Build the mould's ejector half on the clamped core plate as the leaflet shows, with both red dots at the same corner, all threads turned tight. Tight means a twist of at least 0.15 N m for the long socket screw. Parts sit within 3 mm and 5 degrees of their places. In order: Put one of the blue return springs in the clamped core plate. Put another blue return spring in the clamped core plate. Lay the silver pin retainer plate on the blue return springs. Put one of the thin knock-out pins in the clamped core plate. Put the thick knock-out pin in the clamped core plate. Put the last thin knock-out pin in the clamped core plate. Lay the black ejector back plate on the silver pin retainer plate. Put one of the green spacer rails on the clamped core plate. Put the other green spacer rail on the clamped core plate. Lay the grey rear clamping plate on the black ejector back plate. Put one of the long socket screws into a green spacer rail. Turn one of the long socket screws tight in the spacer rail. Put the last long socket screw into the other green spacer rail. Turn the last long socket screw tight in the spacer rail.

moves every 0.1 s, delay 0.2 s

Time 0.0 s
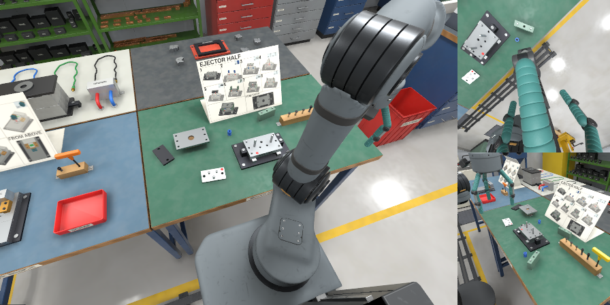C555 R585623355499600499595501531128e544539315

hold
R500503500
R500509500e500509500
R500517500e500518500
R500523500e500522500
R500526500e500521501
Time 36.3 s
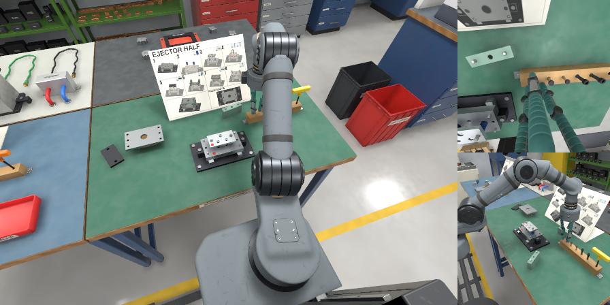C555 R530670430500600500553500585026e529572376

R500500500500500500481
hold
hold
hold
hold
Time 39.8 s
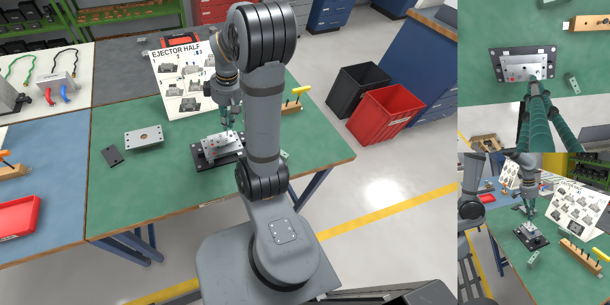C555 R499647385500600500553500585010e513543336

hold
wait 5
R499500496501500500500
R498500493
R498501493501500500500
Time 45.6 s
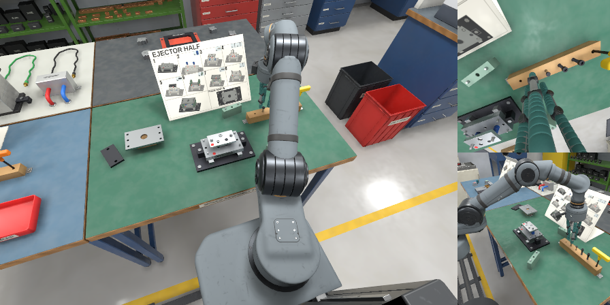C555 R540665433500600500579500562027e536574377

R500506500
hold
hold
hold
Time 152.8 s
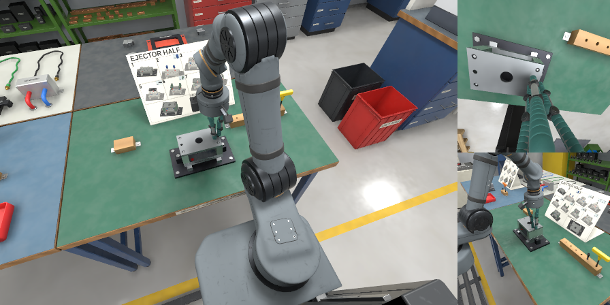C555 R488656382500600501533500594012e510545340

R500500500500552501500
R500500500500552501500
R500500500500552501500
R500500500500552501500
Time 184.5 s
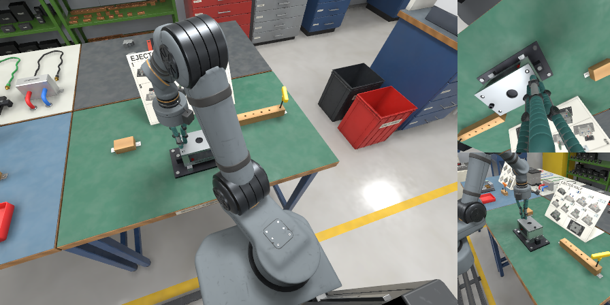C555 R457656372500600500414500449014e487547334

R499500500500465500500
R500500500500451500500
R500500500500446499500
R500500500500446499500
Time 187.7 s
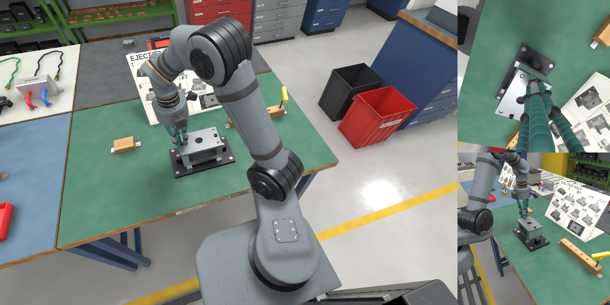C555 R457656372500600499400500497018e496551340

R500500500
hold
hold
hold
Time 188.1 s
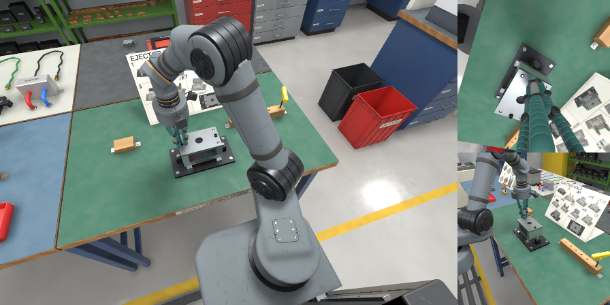C555 R457656372500600500400500495014e496551340

hold
R500500500500504500500
R500500500500523501500
R500500500500544501500
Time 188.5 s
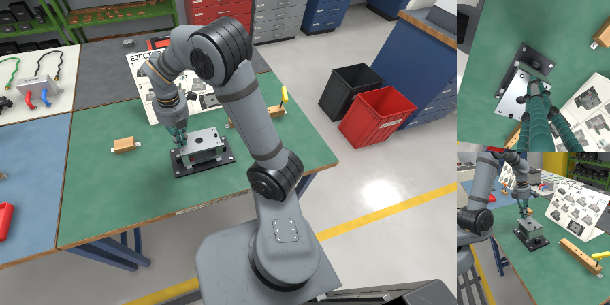C555 R457656372500600500400500496012e496551340

R500500500499553500500
R500500500499554500500
R500500500499554501500
R500499500500554501500
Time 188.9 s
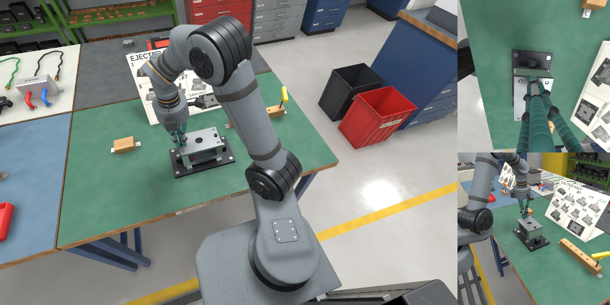C555 R457656372500600500413500549011e496551340

R500499500499554500500
R500499500499554500500
R500499500500554501500
R500499500500554501500
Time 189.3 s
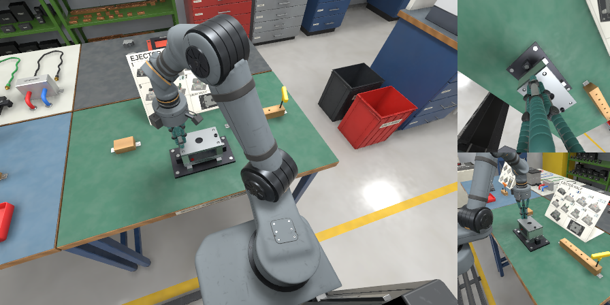C555 R457656372500600500477500597011e495550339

R500499500500554500500
R500499500500554500500
R500499500500554501500
R500499500500554501500e501500500
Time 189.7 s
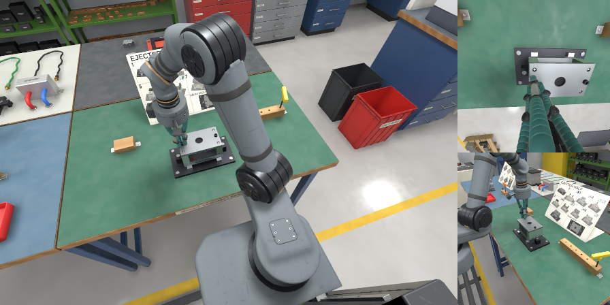C555 R457656372500600501556499583011e493549338

R500499500499554501500
R500499500499554501500
R500499500500555501500
R500499500500554500500
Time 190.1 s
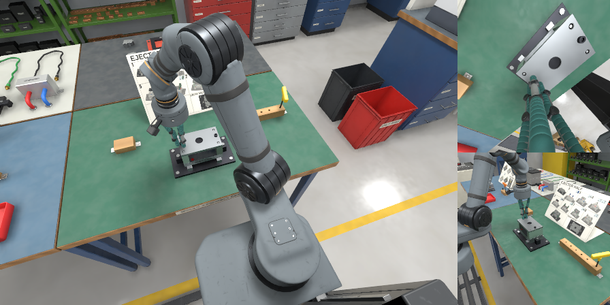C555 R457656372501600500599499515011e492549338

R500499500500554500500
R500499500500554500500
R500499500500554500500
R501499500500554500500
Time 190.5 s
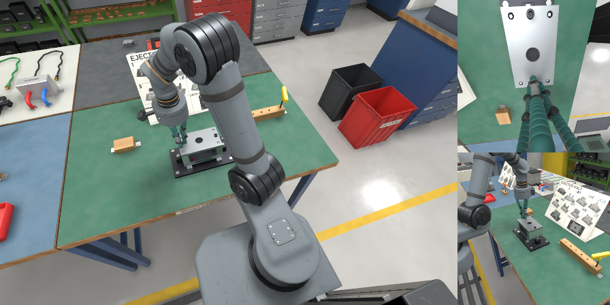C555 R457656372501600500578499437011e491549337

R500499500500554500500
R500499500500554500500
R500499500500554501500
R500499500500554501500
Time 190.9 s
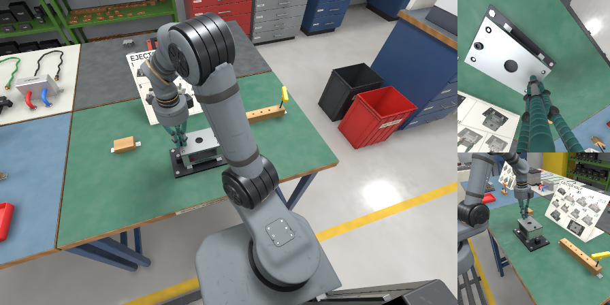C555 R457656372501600499507499400011e489548336

R500499501500554500500
R500499501500551500510
R501499501500532500506
hold
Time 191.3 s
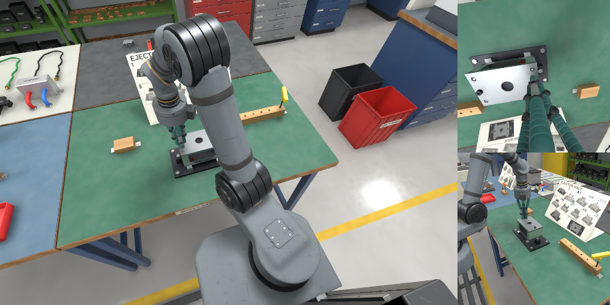C555 R457656372500600500431499427011e487548334

R500500500
R499500499500496500500
R500500499500477500500
R501500500500456499500
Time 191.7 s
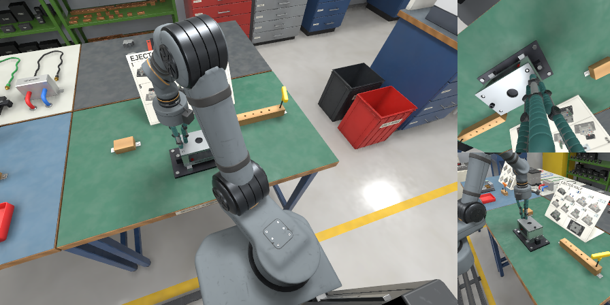C555 R457656372500600500414500450018e486548334

R500500500500447499500
R499500500500446500500
R500500499500446500500
R501500500500446500500
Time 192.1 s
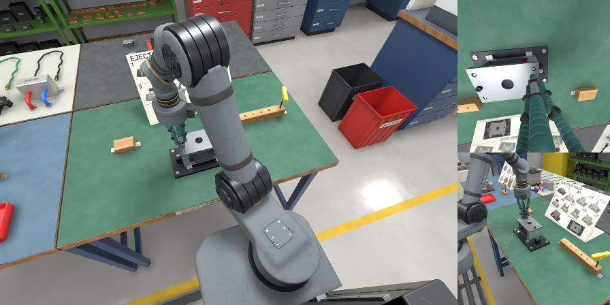C555 R457656372500600500453500412018e487548335

R500500500500446500500
R500500500500446500500
R500500500500446500500
R500500500500446500500
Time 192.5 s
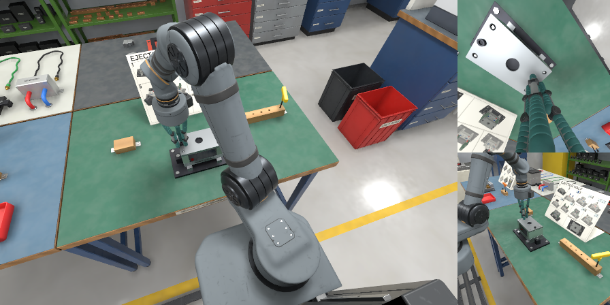C555 R457656372500600500523500403018e489548336

R500500500500446500500
R500500500500446500500
R500500500500446500500
R500500500501446500500
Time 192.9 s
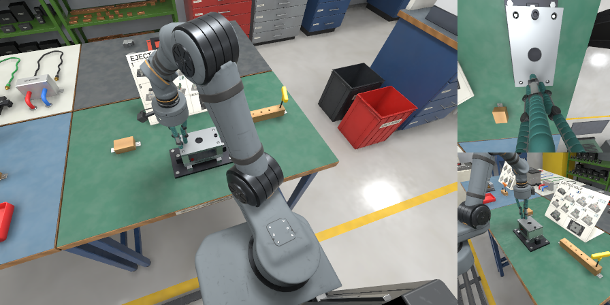C555 R457656372501600500592500460018e491548337

R500500500501446500500
R500500500500446499500
R500500500500446499500
R500500501500446500500
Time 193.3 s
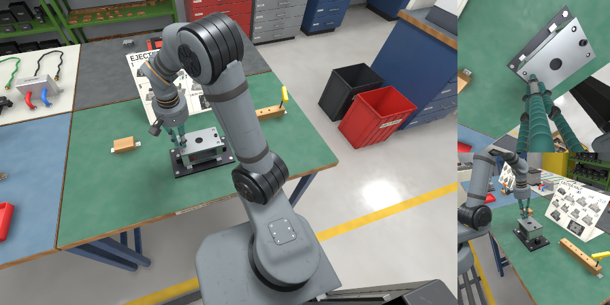C555 R457656372500600501591500541018e493549338

R500500500500446500500
R500500500500446500500
R500500500500446499500
R500500499500446499500
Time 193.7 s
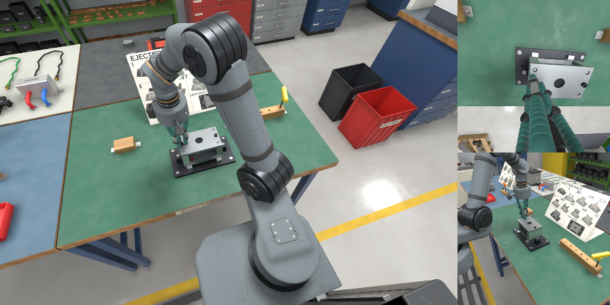C555 R457656372500600501532499595018e494549339

R500500500500446500500
R500500500500445500500
R500500500500445500500
R500500500500446500500
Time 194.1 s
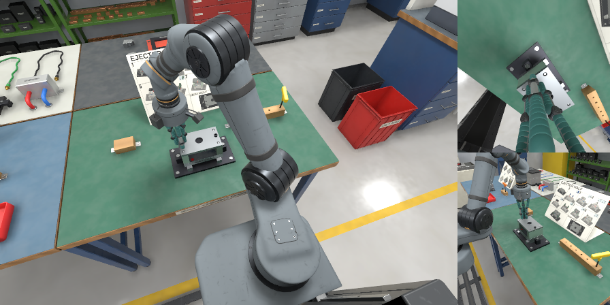C555 R457656372500600500452500588018e495550339

R500500500501446500500
R500500500501450500500
R500500500500469500500
R500500500500489500500
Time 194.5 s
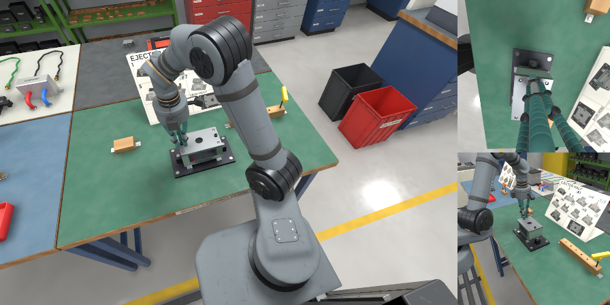C555 R457656372499600500403499523018e496551340

hold
R500500500
R500500500500501500482
hold
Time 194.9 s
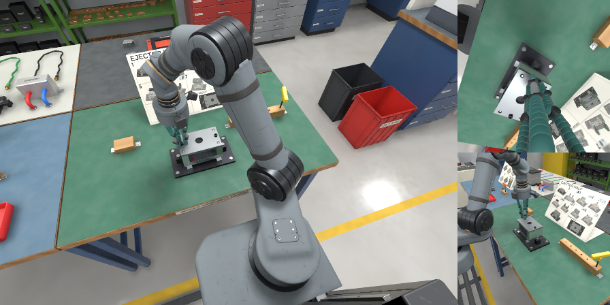C555 R457656372499600500400499495018e497551340

hold
hold
hold
hold
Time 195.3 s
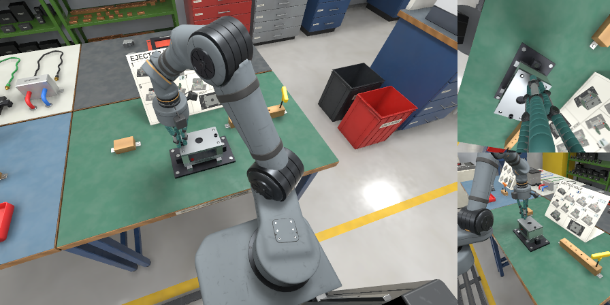C555 R457656372499600500400499496013e497551340

R500500500500504500500
R500500500500523500500
R500500500500543500500
R500500500499552500500
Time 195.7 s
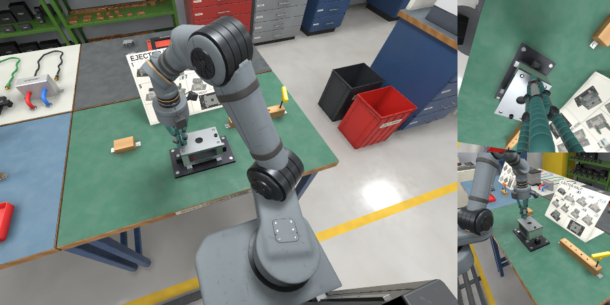C555 R457656372499600500400499498012e496551340

R500500500499554500500
R500500500499554500500
R500500500500554501500
R500500500500554501500
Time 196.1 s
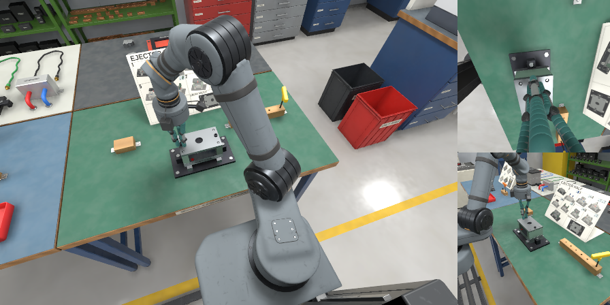C555 R457656372500600500424500566012e496551340

R500500500499554500500
R500500500499554500500
R500500500500554501500
R500499500500554501500
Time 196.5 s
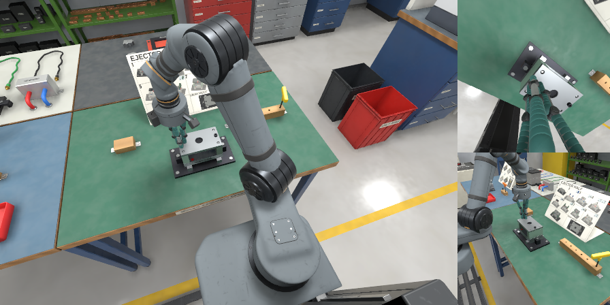C555 R457656372500600500497500600012e494550339

R500499500499555501500e500500500
R500499500499555500500
R500499500500554500500
R500499500500554500500
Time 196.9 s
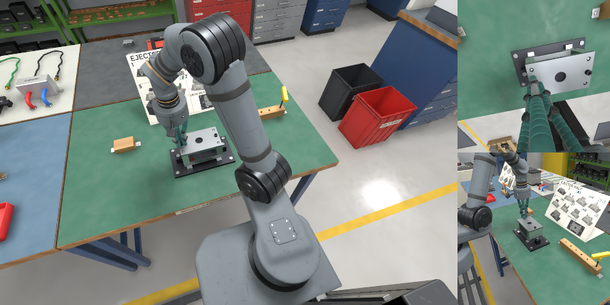C555 R457656372500600501564500577012e493549338

R500499500500554501500
R500499500500554501500
R500499501500554500500
R500499501500554500500
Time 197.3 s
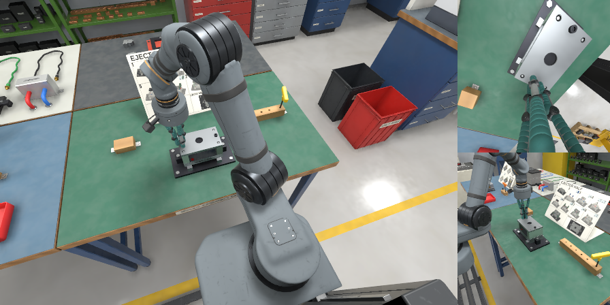C555 R457656372501600500600499494012e492549338

R500499501500554500500
R500499501500554501500
R500499501500554501500
R500499501500554500500
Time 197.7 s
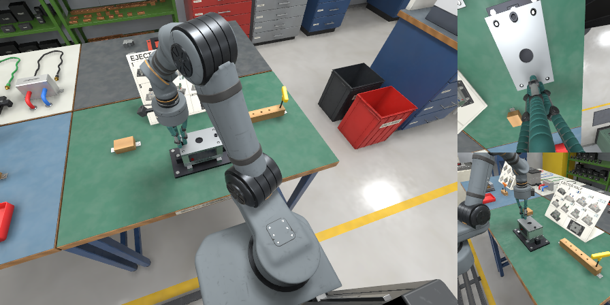C555 R457656372501600500563499423012e490548337

R500499501500554500500
R500499501500554500500
R500499501500554500500e499499498
R500499501500554500500
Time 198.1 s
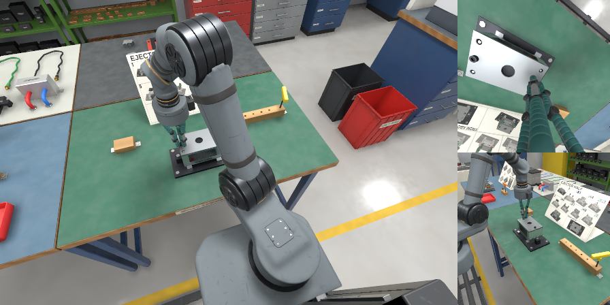C555 R457656372500600499496499400012e488548335

R500499501500550500510
R500499501500531500506
R500499500500511500500
hold
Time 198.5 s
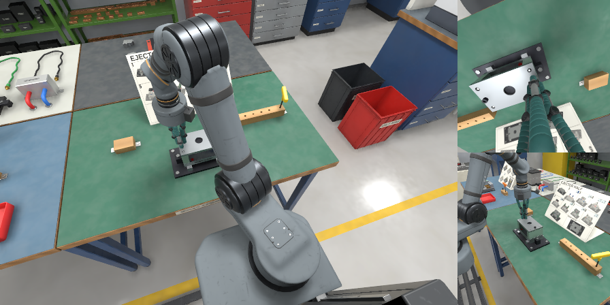C555 R457656372500600499419500441012e486548334

R501500500500496500500
R500500500500478500500
R500500500500459500500
R500500500500451500500
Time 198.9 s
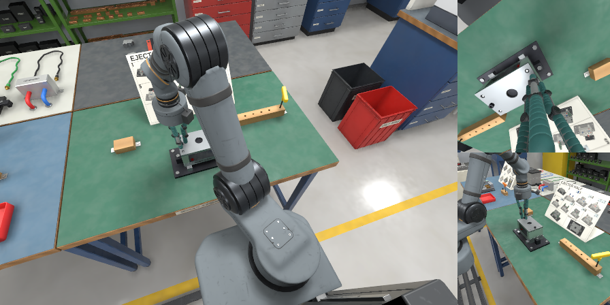C555 R457656372500600500415500448018e486548334

R500500500500450500500
R500500499500450500500
R500500499501449500500
R500500500501449500500
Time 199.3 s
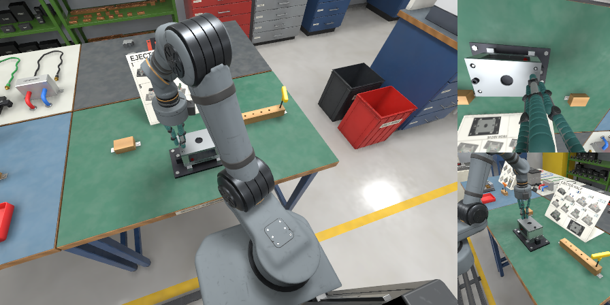C555 R457656372500600499458499409018e488548335

R500500500500450500500
R500500500500450499500
R500500500500450500500
R500500500500450500500
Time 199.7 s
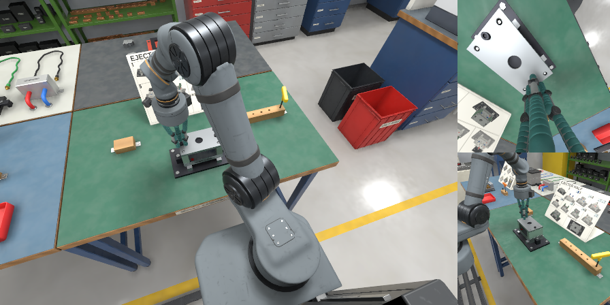C555 R457656372500600500542500409018e490548336

R500500500500449500500
R500500500500449500500
R500500501500450500500
R500500500500450500500
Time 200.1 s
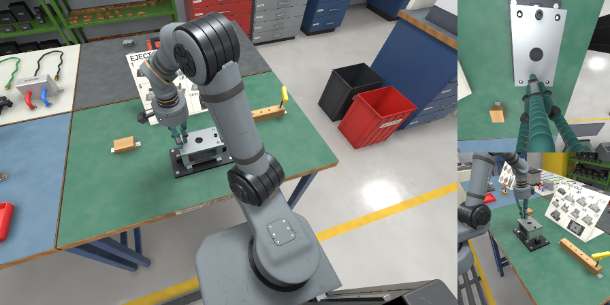C555 R457656372501600500590500456018e491548337

R500500500500450500500
R500500500500450500500
R500500500500449500500
R500500500501449500500
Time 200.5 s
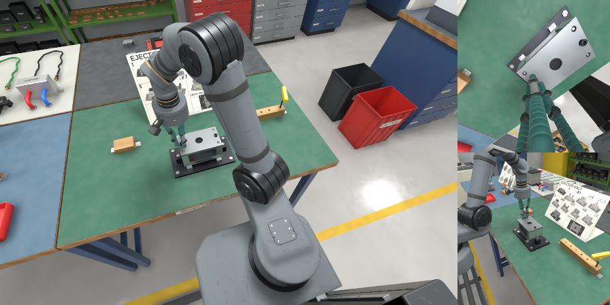C555 R457656372500600500592500540018e493549338

R500500500501450500500
R500500500500450499500
R500500500500453499500
R500500500500471500500
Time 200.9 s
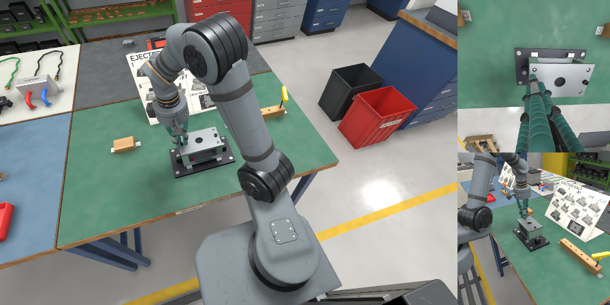C555 R457656372499600501538499593018e494549339

R500500500500490500500
hold
hold
hold
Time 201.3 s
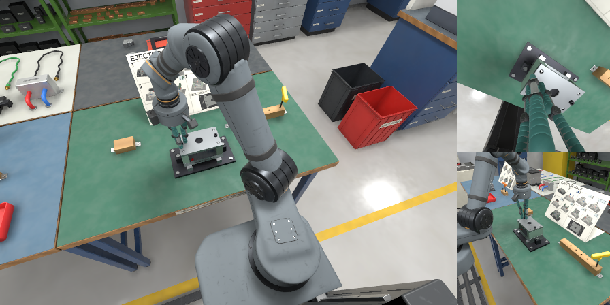C555 R457656372500600500493500600018e495550339

R500500500500500500482
hold
R500500500
hold
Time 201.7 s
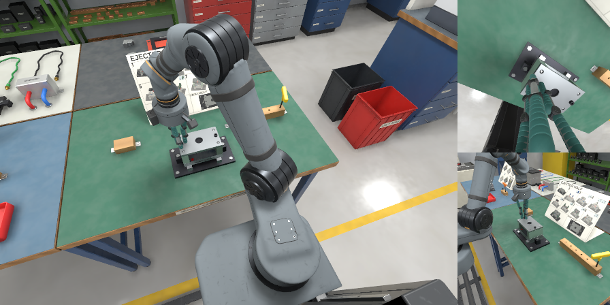C555 R457656372500600500493500600016e495550339

hold
hold
R500500500500504500500
R500500500500522500500
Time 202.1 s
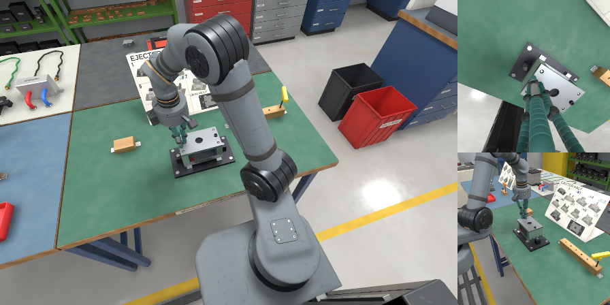C555 R457656372500600500493500600012e495550339

R500500500500540500500
R500500500500548500500
R500500500500550501500
R500500500500550501500
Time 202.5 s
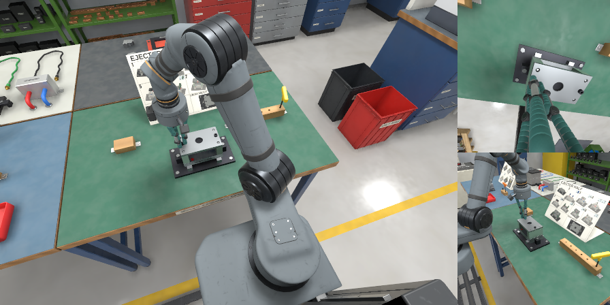C555 R457656372500600501534499594012e494550339

R500500500499550501500
R500500500499550501500
R500500500500550500500
R500500500500550500500
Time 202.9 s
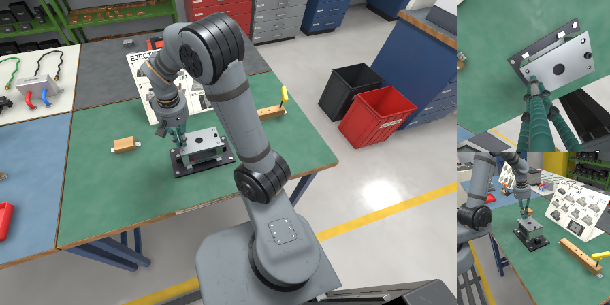C555 R457656372500600500590500544012e493549338

R500500500500551500500
R500500500500550500500
R500500500500550501500
R500499500500550501500
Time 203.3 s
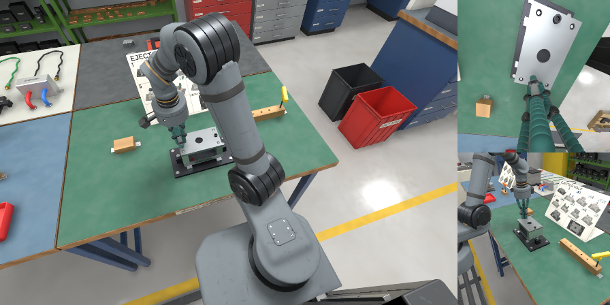C555 R457656372501600500595499469012e491548337

R500499500500550500500
R500499500499550500500e499500500
R500499500500550500500
R500499500500550501500
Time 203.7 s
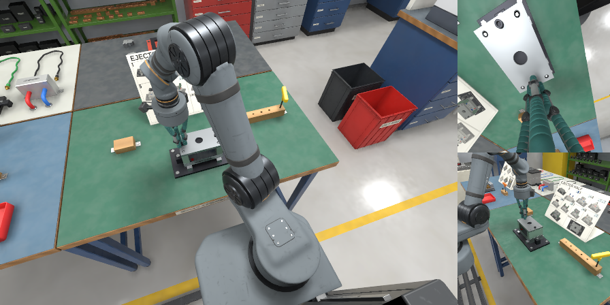C555 R457656372501600500547500412012e489548336

R500499500500551501500
R500499500500551500500
R500499500499547500510
R500499500499530500507
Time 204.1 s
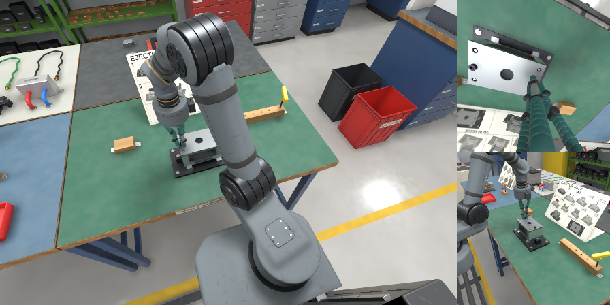C555 R457656372500600500473500404012e488548335

R501500500500511500500
hold
R500500500
hold
